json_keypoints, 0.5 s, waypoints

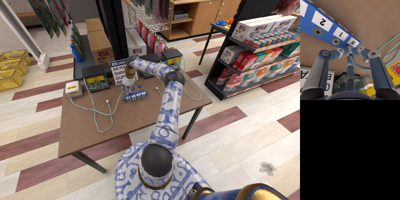R 560 -210 855, 6 28 -96, 20 94 28, 10, tips 0 -15 146, 11 7 144, -9 7 146. Camera -5 98 1518, 46 -45 -77, -70 -72 0
{"arm": {"points": [553.2, -242.9, 970.6, 557.0, -224.1, 851.2, 563.1, -195.7, 859.7], "thumb": [0.0, -15.3, 145.7], "index": [11.1, 6.9, 143.7], "middle": [-8.5, 7.0, 145.8]}}

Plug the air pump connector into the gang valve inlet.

{"arm": {"points": [553.3, -243.0, 965.2, 558.1, -219.2, 847.2, 562.2, -200.5, 852.8], "thumb": [0.0, -7.4, 142.0], "index": [3.6, 2.2, 139.3], "middle": [0.7, -1.8, 139.5]}}
